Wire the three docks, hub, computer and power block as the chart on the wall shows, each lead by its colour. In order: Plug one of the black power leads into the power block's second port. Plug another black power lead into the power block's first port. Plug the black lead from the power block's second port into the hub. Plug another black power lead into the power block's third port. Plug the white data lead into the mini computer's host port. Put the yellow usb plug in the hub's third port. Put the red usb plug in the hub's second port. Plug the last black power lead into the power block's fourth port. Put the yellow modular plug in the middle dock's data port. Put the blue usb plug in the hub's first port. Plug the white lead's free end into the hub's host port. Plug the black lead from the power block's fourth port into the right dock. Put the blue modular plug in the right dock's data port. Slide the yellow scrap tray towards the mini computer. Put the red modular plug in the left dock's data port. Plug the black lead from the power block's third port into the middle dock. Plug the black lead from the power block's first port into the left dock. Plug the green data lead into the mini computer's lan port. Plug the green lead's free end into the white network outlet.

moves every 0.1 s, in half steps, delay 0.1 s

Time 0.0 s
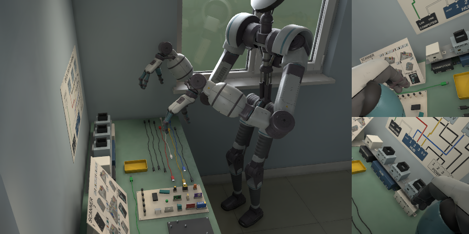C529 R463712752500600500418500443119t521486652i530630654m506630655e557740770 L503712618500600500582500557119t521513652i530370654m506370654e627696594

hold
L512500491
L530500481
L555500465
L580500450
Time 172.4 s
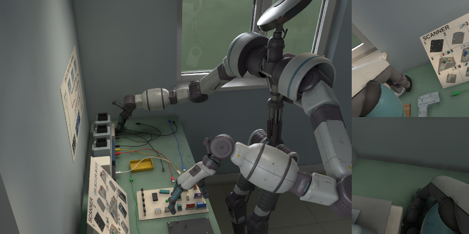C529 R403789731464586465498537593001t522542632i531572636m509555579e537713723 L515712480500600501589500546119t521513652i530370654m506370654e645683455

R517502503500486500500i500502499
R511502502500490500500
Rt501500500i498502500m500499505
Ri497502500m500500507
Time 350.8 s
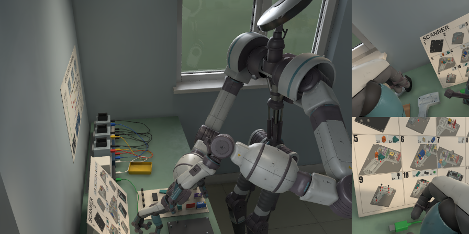C529 R470785503487591461407503538014t524534633i526583635m509554592e543734622 L515712480500600501589500546119t521514652i530370654m506370654e645683455

R495504497500498502500
R493508497
R491508498501496504500
R491508498
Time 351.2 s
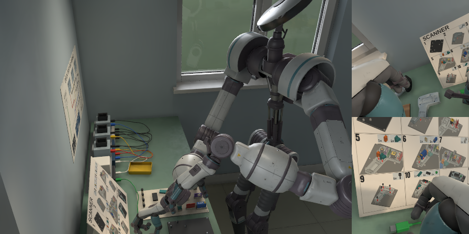C529 R469786502487591461407502536014t524534633i526583635m509554592e543734622 L515712480500600500589500546119t521514652i530370654m506370654e645683455

R491506496500496502500
R491508496500496502500
R491508498501496504500
R493510497501496504500
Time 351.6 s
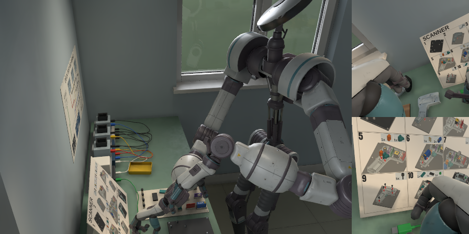C529 R467788501486591461406500534014t524534633i526583635m509554592e542733621 L515712480500600500589500546119t521514652i530370654m506370654e645683455

R493508495
R493508495500498502500
R495508495500498502500
R495510495500498502500
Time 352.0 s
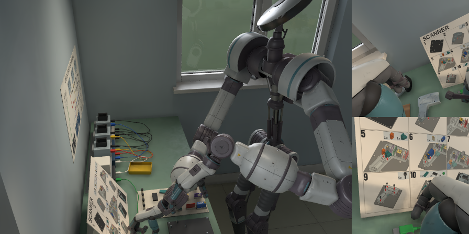C529 R465789500485591461405498532014t524534633i526583635m509554592e541733621 L515712480500600500589500546119t521514652i530370654m506370654e645683455

R495508495500498502500
R495510495
R497510494
R497510494
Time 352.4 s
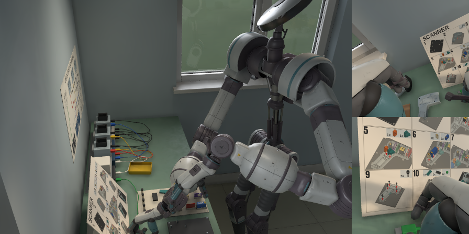C529 R464792499485591462405497531014t524534633i526583635m509554592e541732620 L515712480500600500589500546119t521514652i530370654m506370654e645683455

R499510494
R499510496e493494497
R500510498e486492501
R498508500e486494503
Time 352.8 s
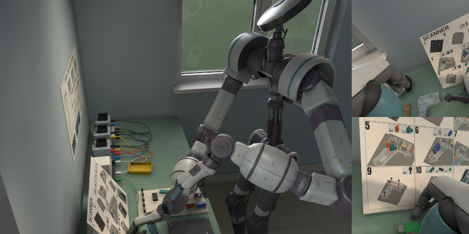C529 R464794498485591462405497531014t524534633i526583635m509554592e541731618 L515712480500600500589500546119t521514652i530370654m506370654e645683455

hold
R500500500 L500500500
R498496500
Rt499499501
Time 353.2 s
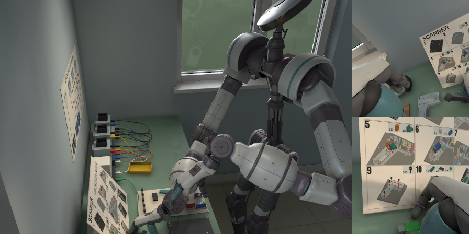C529 R464794498485591461405497531014t525534633i526583635m509554592e539730618 L515712480500600501589500546119t521514652i530370654m506370654e645683455

Rt499500500
R500500500
hold
Rt500501500i500499500
Rt500504500i500496500
Rt500505500i500495500
R500502500i500495500
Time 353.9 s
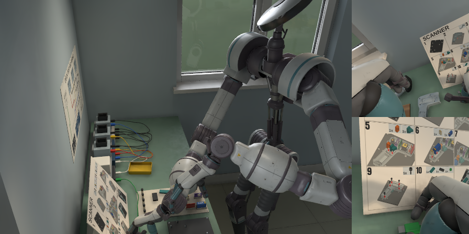C529 R464794498485591461405497531012t524535633i526581635m509554592e539730618 L515712480500600500589500546119t521514652i530370654m506370654e645683455

Ri500495500
Rt500501500i500495500
Rt500501500i501495500
Rt500498500i500499500
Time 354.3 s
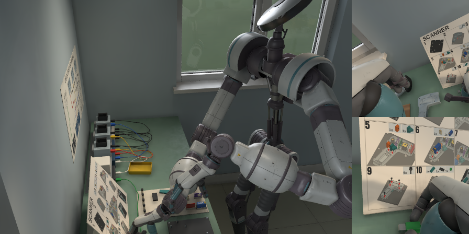C529 R464794498485591461405497531006t524539633i526575635m509554592e539730618 L515712480500600500589500546119t521514652i530370654m506370654e645683455

Rt501504498i501496498m500500499
R500494502t502511494i502490494m500500496
R500488500t502517492i503485491
R500478500m500500496
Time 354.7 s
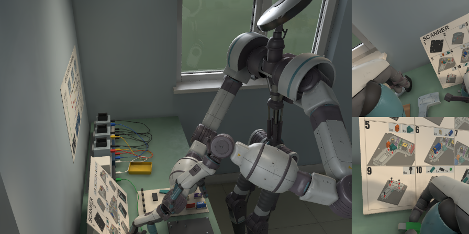C529 R464793498485591462405497531003t525540632i527572635m509554591e539731618 L515712480500600501589500546119t521514652i530370654m506370654e645683455

R500472500t501516493i503484492m500500496
R500468500m500500496
R500468500t501517493m500500496
R500476500m500500496
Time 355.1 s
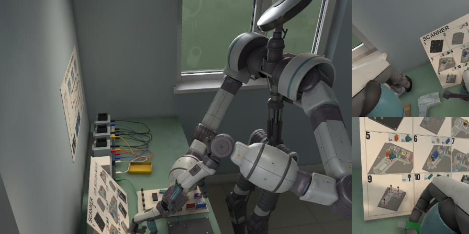C529 R464788498485591461405497531002t525541633i527572635m509555586e538731619 L515712480500600501589500546119t521514652i530370654m506370654e645683455

hold
Rm500500496
hold
hold
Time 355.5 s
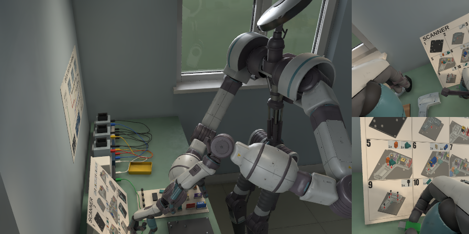C529 R464785499485591461405497531002t525541633i527572635m509555581e538731620 L515712480500600501589500546119t521514652i530370654m506370654e645683455

Ri503483490m500501499
R502502500
hold
R502502500
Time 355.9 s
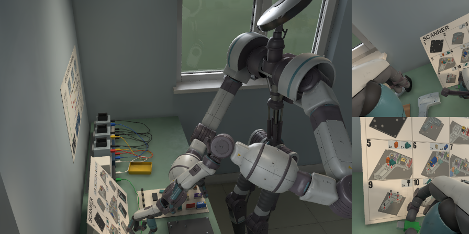C529 R464785498485591461405497531001t525541633i535571635m509555579e538731620 L515712480500600500589500546119t521514652i530370654m506370654e645683455

hold
hold
R505504503502498498500t504517491i493486491
R511508506501498496500
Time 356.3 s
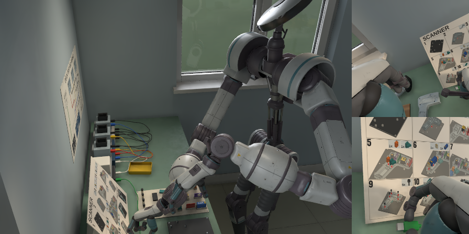C529 R464785498485591461405497531001t523541634i537570635m509555579e538731620 L515712480500600500589500546119t521514652i530370654m506370654e645683455

R516512509503498493500t506517491
R520516511504496491500
R523518512504496489500
R522520510502496491500t506517490i492486490
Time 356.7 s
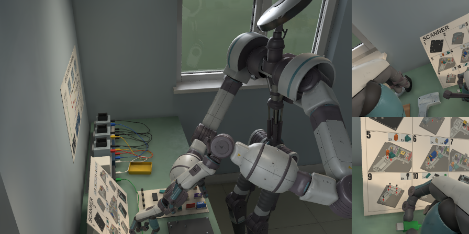C529 R467788500489592463404501529000t523541634i538569635m509555579e539732621 L515712480500600501589500546119t521514652i530370654m506370654e645683455

R516520507503498493500
R507520505
R502518502t506517492i500484491e496498501
R502516500i501485491e496498501
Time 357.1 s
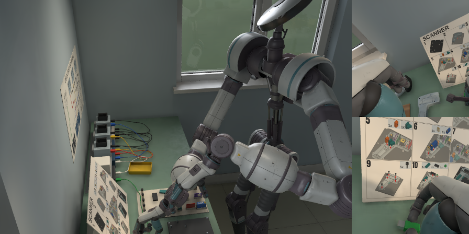C529 R471792502494593465404505527002t525541633i529571635m509555579e541733622 L515712480500600500589500546119t521514652i530370654m506370654e645683455

Rt505518491i503486492
hold
hold
Ri501485491
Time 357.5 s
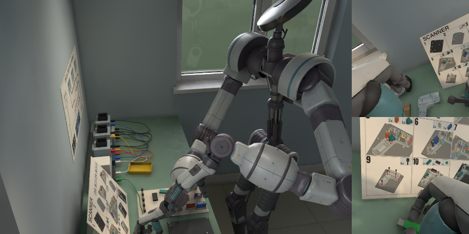C529 R471794502494593465404505527002t527541633i530571635m509555579e540732622 L515712480500600500589500546119t521514652i530370654m506370654e645683455

Rt502513494i500487493
Rt501504499i497496498
Rt501500500i495501500
Rt501499500
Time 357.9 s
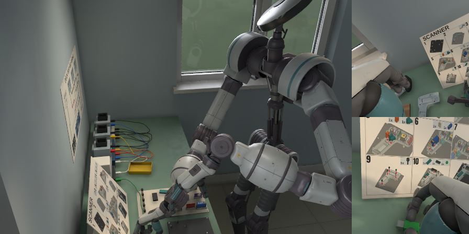C529 R471794502495593465404505527002t526541633i531571635m509555579e540732622 L515712480500600501589500546119t521514652i530370654m506370654e645683455

Rt501499500i500501500
Rt501499500
Rt501497500i500503500
Rt499493500i499509499m500499504
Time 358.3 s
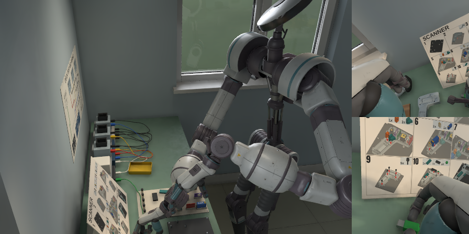C529 R471794502495593465404505527005t527539633i530573636m509555579e540732622 L515712480500600501589500546119t521513652i530370654m506370654e645683455

Rt498492500i497510499m500498508
Rt497497500i497506500m500498509
Rt498501500i497501500m500500508
Rt499503500m500501506
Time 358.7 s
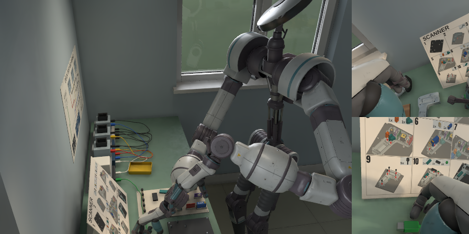C529 R471794502495593465404505527016t525532633i528583635m509553586e540732622 L515712480500600500589500546119t521514652i530370654m506370654e645683455

Ri499499500
R500498500
R500496500498498500500m499500501
R498496500496486501500
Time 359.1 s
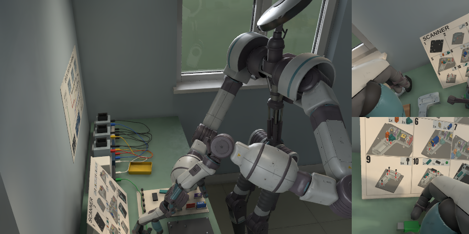C529 R471794502495593465404505527013t524535633i526582635m509554592e540732622 L515712480500600500589500546119t521513652i530370654m506370654e645683455

R496498501496474501500m500500501
R494498501494466503500
R496498499492466503500
R496502503494468501500
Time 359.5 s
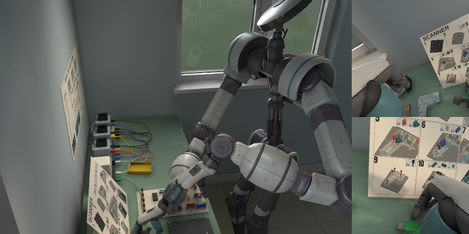C529 R471793501499593462401504513013t524535633i526582635m509554593e537733628 L515712480500600501589500546119t521514652i530370654m506370654e645683455

R498504500494474501500
R498506500496484501500
R500508500
hold
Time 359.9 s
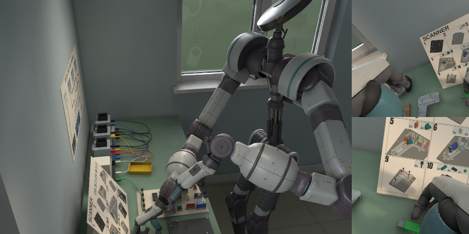C529 R470794501504591460400503495013t524535633i526582635m509554593e534732634 L515712480500600500589500546119t521513652i530370654m506370654e645683455

hold
R500504500t500501500i500499500
Rt500504500i501496501
hold
R500506500i500496500
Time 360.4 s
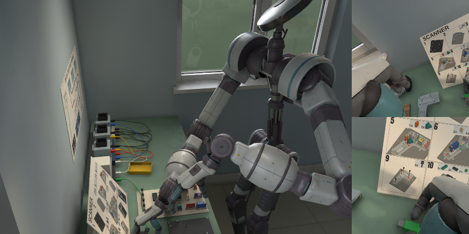C529 R470794501505591459400503494011t524536633i526580635m509554593e534732634 L515712480500600500589500546119t521514652i530370654m506370654e645683455

Rt500502500i500495500
Ri500495500
Rt499502500
R500504502t500498500i500501500
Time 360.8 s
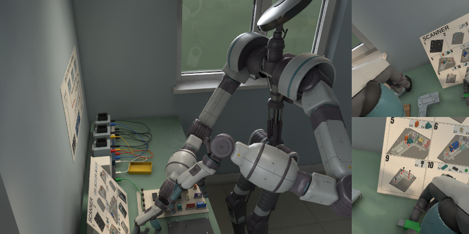C529 R470794501505591459400503494004t525540633i527574635m509554593e534732634 L515712480500600500589500546119t521514652i530370654m506370654e645683455

R500498502t500505498i501495498m500500498
R500490500t501511495i502489494m500499496e491494504
R500478498t502516493i503485492
R498468498t501511495i502489494m500500496
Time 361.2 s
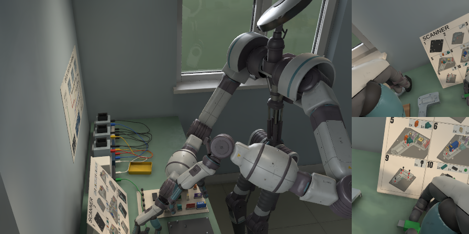C529 R471794502505591460400503494002t524541632i527573634m509554591e533732635 L515712480500600501589500546119t521513652i530370654m506370654e645683455

R500468500500498500500t501508497i501491496m500500496
R500470500t500506498i500493497m500500496
R500478500m500500496
Rt501506498m500500496
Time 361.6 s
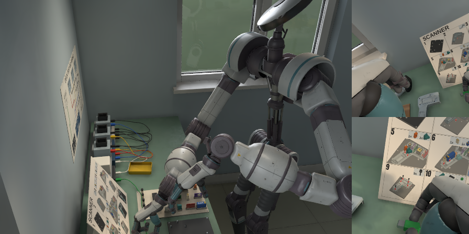C529 R470787502505591459400502494001t524542632i527573635m509554586e532731636 L515712480500600501589500546119t521514652i530370654m506370654e645683455

hold
Rm500500496
R498496502
R496478509
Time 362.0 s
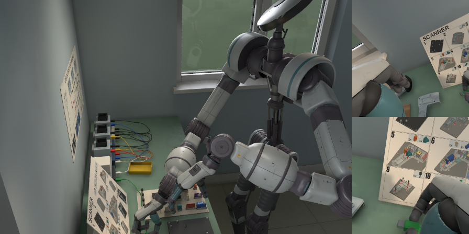C529 R470786502505591459400502494001t524542632i527573635m509554581e532731636 L515712480500600500589500546119t521514652i530370654m506370654e645683455

R489454520m500502499
R483424532e474490533
R479402542t501507497i502492496e465484541
R475388551502502500500t501509496i502490495e462480546
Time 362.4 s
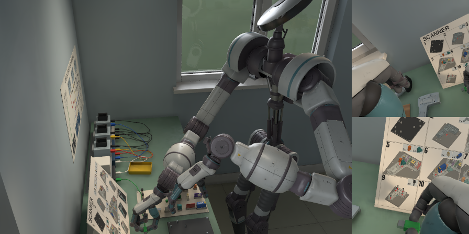C529 R469778505505591459400502494002t524541632i527573635m509555579e529731640 L515712480500600501589500546119t521514652i530370654m506370654e645683455

R474384560502504498500t501511495i502488494e464480547
R476388569500506498500t501512495i502487493e469482551
R476392578500510500500t502514494i503485492e471484554
R477398586502514500500t502516493i503484491e475484553
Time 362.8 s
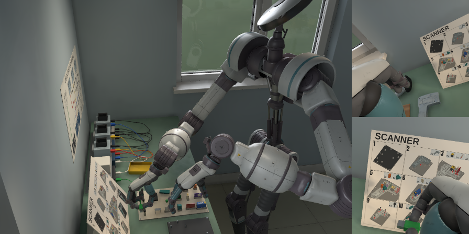C529 R464755517503591459400502497002t524542632i527573635m509556579e522727650 L515712480500600501589500546119t521514652i530370654m506370654e645683455

R478402589502516500500e477484551
R479406595500518500500t503517492i504483490e481484550
R482414599500524500500e487488549
R487430606502534500500e498494545
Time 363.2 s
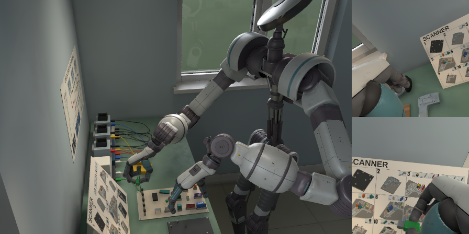C529 R459734535498591458400501508002t524542633i527573635m509556579e518724661 L515712480500600501589500546119t521514652i530370654m506370654e645683455

R494446611502542500500e507502539
R500466612502548502500e518510533
R504482609502552502500e523514528
R505488605502554502500e524514520
